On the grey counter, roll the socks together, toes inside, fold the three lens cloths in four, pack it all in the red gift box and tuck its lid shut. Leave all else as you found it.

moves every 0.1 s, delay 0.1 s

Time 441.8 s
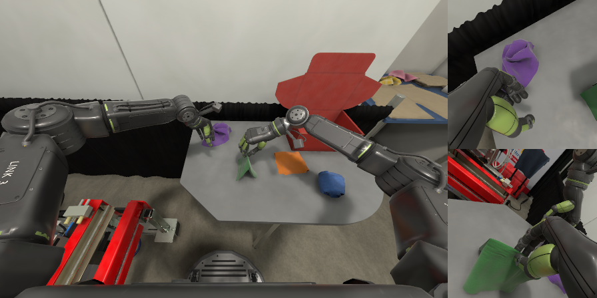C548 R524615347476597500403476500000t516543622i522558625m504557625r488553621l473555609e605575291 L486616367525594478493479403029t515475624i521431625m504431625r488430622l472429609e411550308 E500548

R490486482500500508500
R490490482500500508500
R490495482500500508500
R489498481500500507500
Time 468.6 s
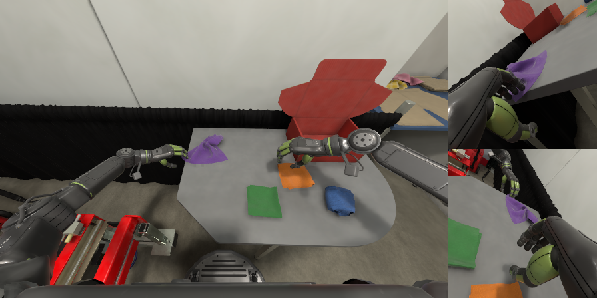C548 R559613334476596511413474541036t515522624i521572625m504572625r487573622l472575609e628568257 L446646364550584522423554467062t515489624i521412625m504411625r487416622l473415609e392595279 E500548

L502499500500500500500t500496500i500510500r500505500l500505500
L502499500t500497500i500505500
L502499500501500500500t500496500i500511500m500499500r500505500l500505500
L502499500501500499500i500499500
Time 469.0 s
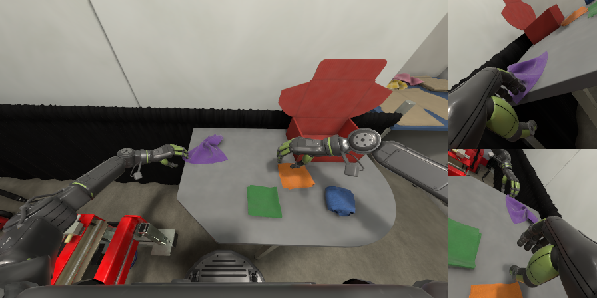C548 R559613334476596511413474541036t515522624i521572625m504572625r487573622l472575609e628568257 L447646364551583522424555467055t515485624i521416625m504412625r487422622l473420609e392595279 E500548

L502499500t500497500r500505500l500505500
L502499500t500497500i500497500
L503497501500500499500r500505500l500505500
L503496501t500497500
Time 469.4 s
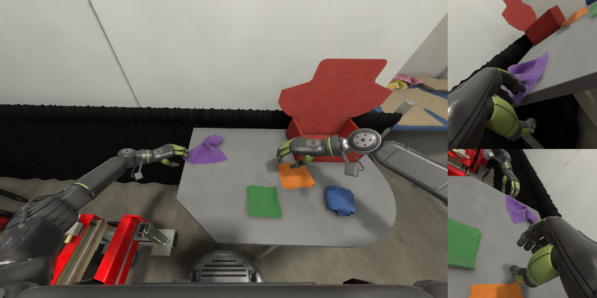C548 R559613334476596511413474541036t515522624i521572625m504572625r487573622l472575609e628568257 L448646364552583522424556467053t515481624i521416625m504411625r488427622l473425609e393595279 E500548

L502497500501500499500t500497500r500505500l500505500
L502497500
L502498500501500499500t500492500r500505500l500505500
L502497500t500499500i500502500m500502500r500488500l500487500
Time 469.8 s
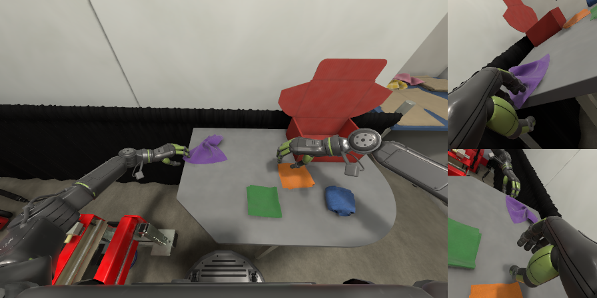C548 R559613334476596511413474541036t515522624i521572625m504572625r487573622l472575609e628568256 L449645365553582523425557467049t515478624i521416625m504411625r488432622l473430609e393596279 E500548

L502498500500500499500t500499500i500505500m500505500r500499500l500502500
L501497501t500498500i500512500m500512500r500506500l500505500
L502497500501500499500t500491500i500512500m500512500r500513500l500509499
L502497500501499499500t500490500i500512500m500512500r500508500l500505500
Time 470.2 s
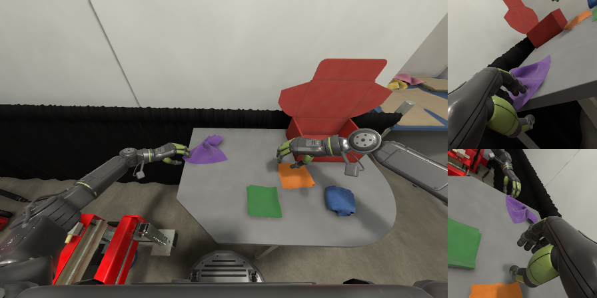C548 R559613334476596511413474541036t515522624i521572625m504572625r487573622l472575609e628568256 L450644365554581523426559468038t515474624i521424626m504419625r487433622l472432610e394596279 E500548

L502498500i500513500m500512500r500505499l500505500
L500498500500500499500t500498500i500512500m500512500
Lt500499500i500506500m500512500r500502500
Lm500500499
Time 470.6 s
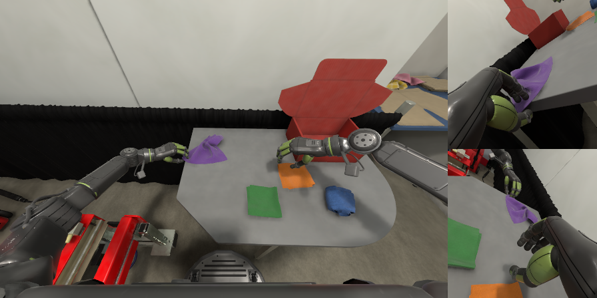C548 R559613334476596511413474541036t515522624i521572625m504572625r487573622l472575609e628568256 L451643366555580524427560468017t515466624i521435626m504432625r487440621l472437609e394596279 E500548

Lt500493498i499506498m500499499r500501500l500501500
Lt500499500i500504499m500501500r500504500l500504500
Lt500495498i500507498m500505500r500503500
Lt501492497i500509497m500506499
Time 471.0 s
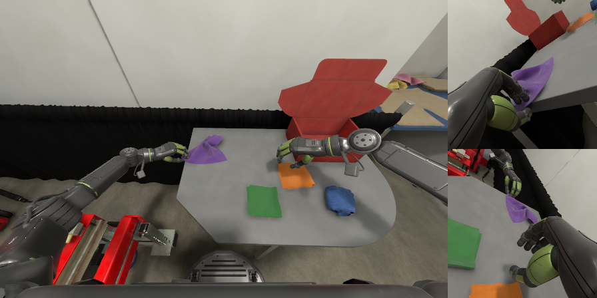C548 R559613334476596511413474541036t515522624i521572625m504572625r487573622l472575609e628568257 L451643366555580524427560468011t515463623i521438626m504435625r487442622l472440609e394596280 E500548

Lt501489496i499510497m500505498r500501500
hold
hold
Lm500502500
